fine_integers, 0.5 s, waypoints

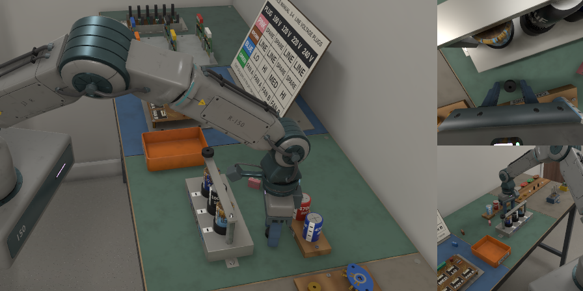R 663 22 866, 0 0 -100, -14 99 0, 44. Base. Camera 620 -697 1592, -8 80 -59, 99 14 4
66276,2189,86555,2262,-31299,-38,4422,0,0,0

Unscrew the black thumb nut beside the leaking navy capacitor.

65693,2632,96001,-6327,-30746,-51,4422,-22,0,3
